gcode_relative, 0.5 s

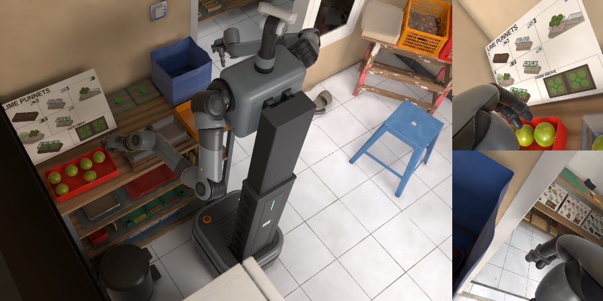R 574 -206 138, -8 3 -100, 96 -28 -9, 96, tips 17 -13 122, 29 104 124, 6 107 125, -13 40 67. L 346 483 132, 21 11 -97, -77 -60 -24, 60, tips 17 -9 124, 27 -85 125, 6 -85 125, -13 -40 66. Base. Camera -754 814 1726, 43 -37 -82, -57 -82 7

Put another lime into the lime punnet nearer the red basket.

T2 G91 G1 X-12.3 Y107.9 Z-29.2 A-2.2 B4.0 C14.2 S59.8
